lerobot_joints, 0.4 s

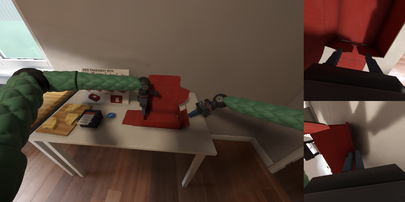R joints 76 61 -93 106 120 -47 26, 725 -216 70, 1 73 -68, -1 -68 -73, 9. L joints 90 38 -103 107 86 -78 -23, 739 109 90, 0 0 -100, -100 2 0, 71. Torso joints 648. Base. Head 5 38. Camera 147 5 640, 78 7 -62, 9 -100 0
{"right_j1.pos": 75.6, "right_j2.pos": 60.6, "right_j3.pos": -93.5, "right_j4.pos": 106.0, "right_j5.pos": 120.5, "right_j6.pos": -46.5, "right_j7.pos": 26.3, "right_grip.pos": 8, "left_j1.pos": 90.2, "left_j2.pos": 38.5, "left_j3.pos": -102.7, "left_j4.pos": 106.6, "left_j5.pos": 85.8, "left_j6.pos": -77.7, "left_j7.pos": -22.6, "left_grip.pos": 65, "t1.pos": 648.1, "forward.pos": 0.0, "left.pos": 0.0, "turn_left.pos": 0.0, "pan.pos": 5.0, "tilt.pos": 37.9}

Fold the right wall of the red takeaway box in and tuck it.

{"right_j1.pos": 74.9, "right_j2.pos": 60.5, "right_j3.pos": -92.8, "right_j4.pos": 105.8, "right_j5.pos": 121.8, "right_j6.pos": -46.4, "right_j7.pos": 25.2, "right_grip.pos": 8, "left_j1.pos": 89.6, "left_j2.pos": 38.4, "left_j3.pos": -103.0, "left_j4.pos": 106.4, "left_j5.pos": 85.6, "left_j6.pos": -77.3, "left_j7.pos": -22.4, "left_grip.pos": 65, "t1.pos": 647.3, "forward.pos": 0.0, "left.pos": -0.1, "turn_left.pos": 0.0, "pan.pos": 5.0, "tilt.pos": 37.9}
